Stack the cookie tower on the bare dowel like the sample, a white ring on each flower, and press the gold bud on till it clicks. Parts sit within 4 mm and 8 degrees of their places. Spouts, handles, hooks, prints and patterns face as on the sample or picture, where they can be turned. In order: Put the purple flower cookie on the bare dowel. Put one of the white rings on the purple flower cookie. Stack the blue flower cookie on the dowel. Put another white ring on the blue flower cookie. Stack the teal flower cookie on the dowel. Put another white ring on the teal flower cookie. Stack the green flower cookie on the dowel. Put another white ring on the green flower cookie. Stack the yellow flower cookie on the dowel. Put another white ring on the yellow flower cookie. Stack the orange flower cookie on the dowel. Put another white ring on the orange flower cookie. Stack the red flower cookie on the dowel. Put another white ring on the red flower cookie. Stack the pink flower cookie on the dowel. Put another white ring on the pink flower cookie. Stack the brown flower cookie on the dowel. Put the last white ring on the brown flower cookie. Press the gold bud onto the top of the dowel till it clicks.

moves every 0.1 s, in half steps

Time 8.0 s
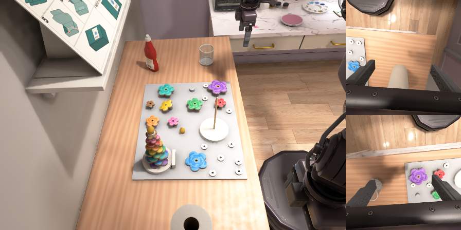C551 R562650476500600500496500400110e631560499 L551631288500600500496500400110e625550274

R502498499 L502498499
R504498499501496502500 L506500504501502502500
R507500495500492506500 L510500513502508506500
R512498491500486511500 L518500523504514511500
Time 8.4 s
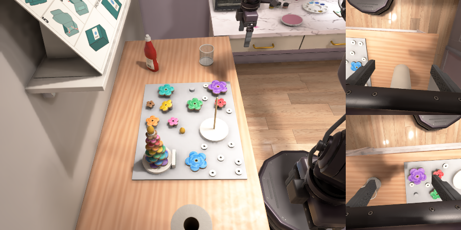C551 R562650475497600500500500400110e632561499 L552631290497600501492501400110e627550273

R515496488501480514500 L525500535507522517500
R515494483503472518500 L526502545508530520500
R516494481504464522500 L526504550508536525500
R512494480507460523500 L523504553507542528500
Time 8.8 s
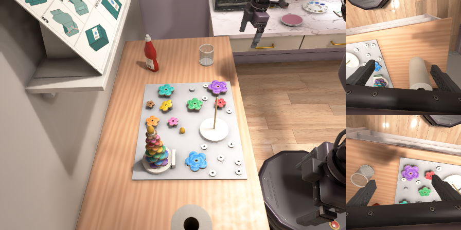C551 R565649471482598500524504403110e642567504 L557632300481598509467502406110e638559264

R510492481507460523500 L520504550505544528500
R507492480508458520500 L514504546505544528500
R503490481508458520500 L509502546503546529500
R502490482511458522500e540522504 L505502541499546530500e529554480
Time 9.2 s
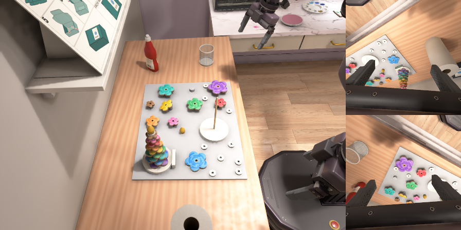C551 R566647467466594497552516416110e651576508 L559632311465591521437493423110e646574256

R499488481511456522500e542506497 L502502538497546531500e532540489
R498488484513458521500 L501502536495546532500e533526496
R493488483513458521500 L497502536493548533500
R494490490511466517500e524522501 L495500526493538526500
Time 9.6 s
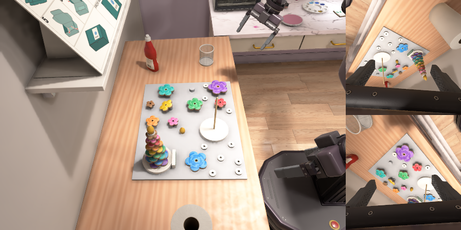C551 R565645463453588493572533439110e660576507 L559633319453583531418473450110e653580255

R496494495506480510500e506548515 L497500514495522515500
R499496496504488505500e492554518 L497500508497512510500e504508499
R499496496503492503500e489552515 L496498506499508509500e494530490
R501496497501492504500e490552513 L498498507498510507500e483548485
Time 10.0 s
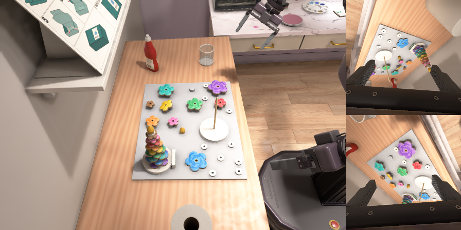C551 R564644462450586490576538447110e660587510 L557633321450580534416465459110e654583254

R500496496502492506500e489552511 L500500504498510507500e480552487
R498496494504492505500e485548510 L500500504497510508500e475554486
R499496496504490505500e483542507 L500500506497510508500e477554490
R499496498504490505500e487538505 L500500506497510508500e478552494
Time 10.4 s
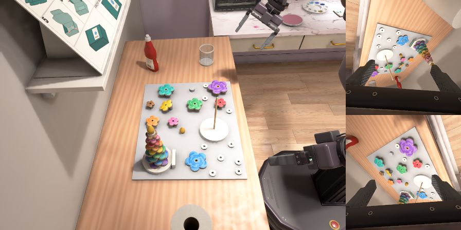C551 R563644461448585489578542453110e658597512 L557633322449577537415459467110e650595252

R499496496504490505500e486534503 L498498507497510508500e476544494
R499496496504492505500e488530503 L498500505497510508500e478536498
R499496496504492505500e487528501 L498500507497510508500e480530497
R499496496504490505500e487528501 L498498505497508508500e483528500
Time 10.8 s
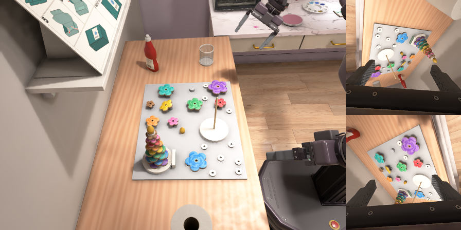C551 R563643461446583488579546460110e656605512 L556633324447575539415453475110e646604251

R499496496503490503500e493516498 L498498505497510508500e483532500
R499496496503492503500e491520499 L498500507497510508500e482530503
R498496494504492505500e487528499 L498498507497510508500e484522502
R496496495504490505500e490526497 L498500507497510508500e487518501
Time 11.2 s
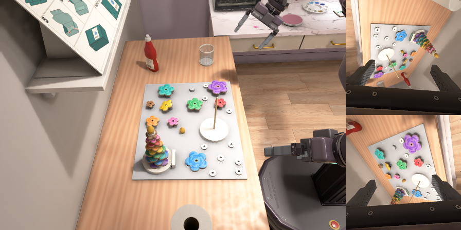C551 R562643460444582486580550467110e654610512 L555634325446574540416448483110e643610251

R499496496504490505500e493522498 L498500507497510508500
R499496496504492505500 L498500507497510508500e496518501
R495494493507484508500e492526497 L494500513491518516500e488526503
R489490487515468516500e496534495 L485500521484534530500e493522505
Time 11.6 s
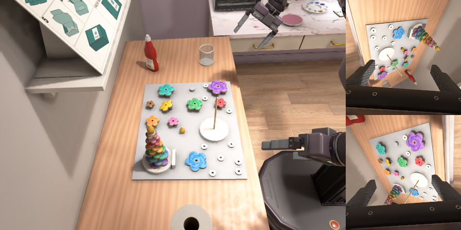C551 R560642458441579484581556480110e652615512 L553634328443570543421439497110e641615251

R481486484519460521500e507520495 L479502530478544537500e502502499
R481488484521458522500e514500497 L476504533475546540500
R480488482524456523500e519488499 L475504534471546541500
R478488483526456522500e513486501 L473504534467546543500
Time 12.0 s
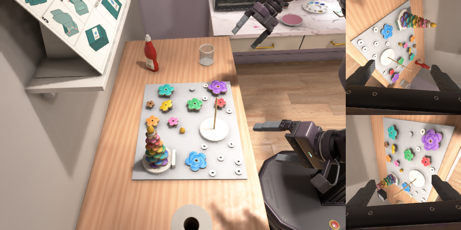C551 R556639454435572476571569517110e655616511 L547635335440563550449422536110e641613251

R476490484526458522500 L472504537466546544500
R476492482526458522500 L470506540464546544500
R476492482527458524500 L470506544461546543500
R476492482528460523500 L471508546459544544500
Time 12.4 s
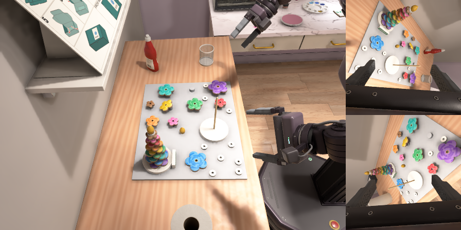C551 R550638450432566469547572551110e655614511 L540637344439558554493429570110e633603251

R475494480530460522500 L470508548457544545500e437448510
R474494478531460524500 L471508552455544544500e426456519
R475496480531460524500 L471510559452542542500e418452526
R475498480533460524500 L470510561450542541500
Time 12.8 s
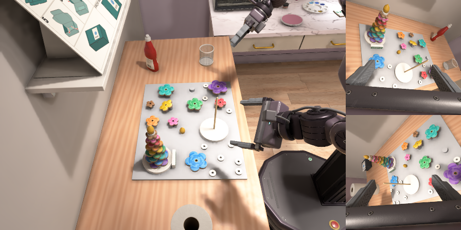C551 R543637446431562463515562577110e652611512 L532639356438558553537462585110e617592254

R474500478533460524500 L473508558453538538500
R473500476533462524500 L479508551459532531500
R475502475535462523500 L487506537470524522500
R475504473536462525500 L494502522482514514500
